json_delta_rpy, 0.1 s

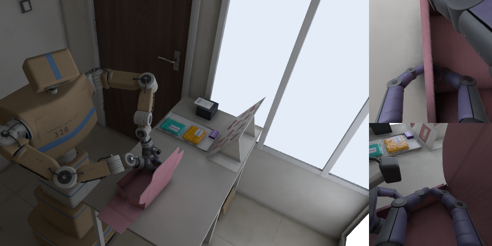R 554 139 105, 43 71 -56, 86 -51 0, 0, tips 0 -7 146, 0 7 147. L 491 159 19, 37 -11 -92, -11 -99 8, 12, tips 0 12 143, 0 -17 146. Base. Camera 1019 -741 1297, -29 69 -66, 88 47 10

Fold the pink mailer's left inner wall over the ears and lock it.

{"right": {"position": {"x": -0.7, "y": 2.8, "z": -5.2}, "rotation": {"roll": -1.1, "pitch": 0.5, "yaw": -0.5}, "thumb": {"thumb_x": 0.0, "thumb_y": 10.7, "thumb_z": -5.8}, "index": {"index_x": 0.0, "index_y": -15.8, "index_z": -8.8}}, "left": {"position": {"x": 0.0, "y": 0.8, "z": -0.2}, "grip": 0.00}}
